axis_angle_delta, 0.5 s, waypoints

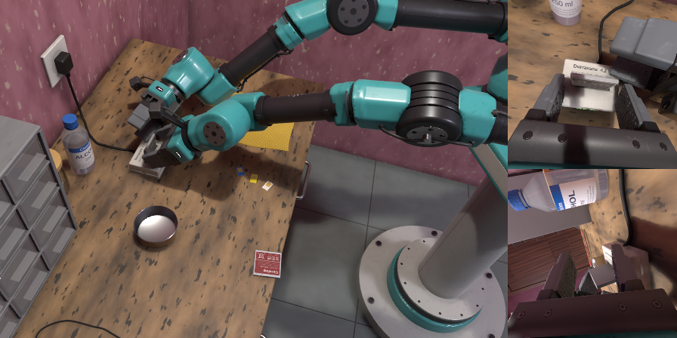R 962 -204 69, 70 65 -30, -20 -24 -95, 48. L 928 -150 58, 68 -36 -64, -47 -88 0, 68. Camera 950 558 853, -21 -60 -77, -97 22 9

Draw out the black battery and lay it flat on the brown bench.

right position: 0.0 0.0 -0.6; rotation: -0.95 0.25 -0.20 0.5; gripper: 5.0
left position: 0.3 0.0 0.0; rotation: 0.34 0.59 0.74 0.1; gripper: 4.5
